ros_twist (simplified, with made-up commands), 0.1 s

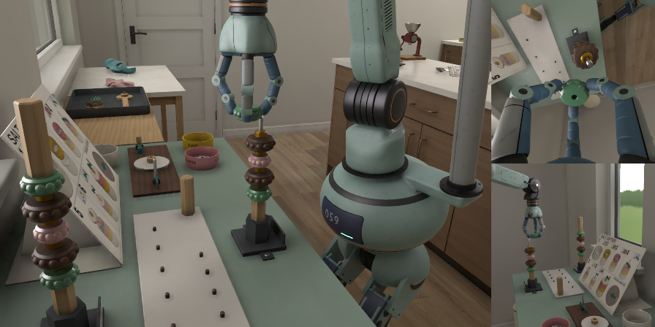R 401 102 287, 1 1 -100, -46 89 1, 44, tips 0 -28 146, 27 16 146, -27 16 146. Camera 765 679 460, -49 -79 -37, -85 53 1

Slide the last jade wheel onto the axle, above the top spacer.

twist: {linear: {x: -0.097, y: -0.056, z: 0.071}, angular: {x: 0.06, y: -0.08, z: 0.28}}
gripper: {position: 0.030}
thumb: {thumb_x: 0.000, thumb_y: 0.000, thumb_z: 0.000}
index: {index_x: 0.000, index_y: 0.000, index_z: 0.000}
middle: {middle_x: 0.000, middle_y: 0.000, middle_z: 0.000}
